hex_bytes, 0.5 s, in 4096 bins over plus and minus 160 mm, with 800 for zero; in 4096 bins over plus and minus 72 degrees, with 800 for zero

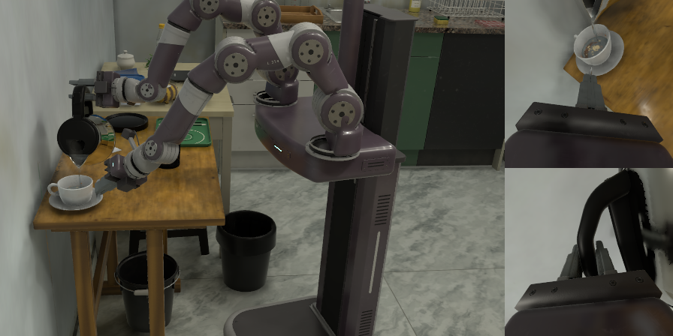R -467 497 1570, -98 10 18, 1 90 -43, 28. L -353 677 1336, -74 62 28, 66 54 53, 0. Base. Camera 1512, 2 41 91, 100 -4 0

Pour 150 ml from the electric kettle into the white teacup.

7F87FD7FD8028007F9FFF800800800800800800FFF800800800
